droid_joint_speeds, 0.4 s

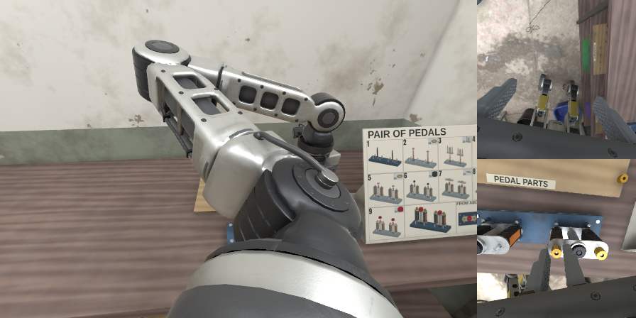R joints 112 30 79 138 77 76 -115, 8 -464 136, 0 0 -100, -80 -59 0, 20. L joints 136 21 -114 76 -48 97 -132, 452 109 357, 0 0 -100, 0 -100 0, 110. Torso joints 411. Base. Head -74 32. Camera 64 -87 457, 23 -82 -52, -96 -27 0

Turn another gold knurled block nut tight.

[0.24, -0.05, -0.02, 0.00, -0.09, -0.22, -1.92, 0.82, 0.00, 0.00, 0.00, 0.00, 0.00, 0.00, 0.00, 0.00, 0.000, 0.000, 0.000, 0.000, 0.00, 0.00]
